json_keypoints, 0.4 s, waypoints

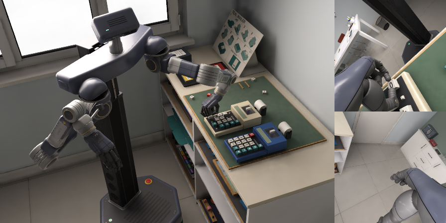R 277 -365 319, 1 0 -100, 100 1 1, 96, tips 15 -12 123, 21 106 124, 4 106 125, -13 107 122, -28 104 102. L 305 337 59, 18 -13 -98, 59 81 0, 8, tips 18 -30 107, 18 -61 109, 6 -45 62, -10 -43 56, -22 -42 51. Base. Camera 1175 -1051 1406, -50 60 -62, 80 60 -7
{"right": {"points": [276.1, -364.7, 439.3, 218.8, -365.0, 319.0, 334.8, -364.2, 319.7], "thumb": [14.9, -12.0, 123.1], "index": [21.1, 105.7, 124.2], "middle": [3.9, 106.3, 125.3], "ring": [-12.5, 106.7, 121.6], "little": [-28.1, 104.4, 102.2]}, "left": {"points": [283.5, 351.7, 176.6, 312.9, 348.0, 59.4, 296.5, 325.3, 59.4], "thumb": [18.1, -30.2, 107.1], "index": [18.0, -61.4, 108.6], "middle": [6.2, -44.9, 62.3], "ring": [-10.1, -43.3, 55.8], "little": [-22.0, -41.8, 51.0]}, "base": [0.0, 0.0, 0.000]}

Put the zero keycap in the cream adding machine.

{"right": {"points": [276.9, -365.1, 440.0, 218.7, -364.9, 320.0, 334.7, -365.0, 319.9]}, "left": {"points": [283.7, 351.8, 168.6, 310.6, 344.7, 51.4, 298.8, 328.6, 51.4], "thumb": [18.3, -37.9, 103.0], "index": [19.9, -51.4, 102.8], "middle": [6.2, -44.4, 62.5], "ring": [-10.4, -42.8, 55.9], "little": [-20.9, -40.1, 51.9]}, "base": [0.5, -0.2, 0.000]}
